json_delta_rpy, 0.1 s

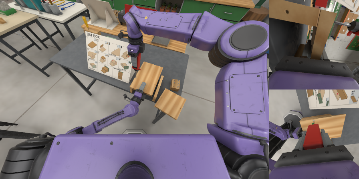R 529 -10 252, -2 -5 -100, 93 -38 0, 46. L 471 -68 80, 91 -42 1, 0 0 100, 22. Base. Head 0 60. Camera 112 0 637, 50 0 -87, 0 -100 0

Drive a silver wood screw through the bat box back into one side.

{"right": {"grip": 0.38}, "left": {"grip": 0.00}}
